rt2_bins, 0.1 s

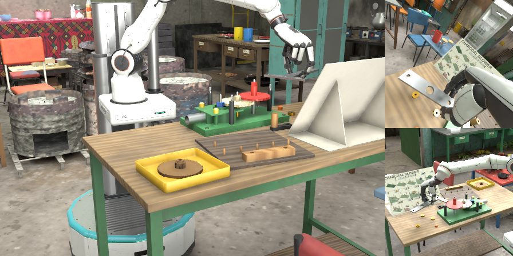R 513 577 145, 0 0 -100, 89 45 0, 34, tips 21 38 177, 34 92 178, 9 93 177, -14 60 80, -31 60 72. Base. Camera 1936 -417 440, -89 34 -29, 36 93 -1

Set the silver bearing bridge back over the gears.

0 129 112 135 128 128 123 219 128 128 128 128 128 128 128 128 128 127 129 127 128 128 128 128 128 128
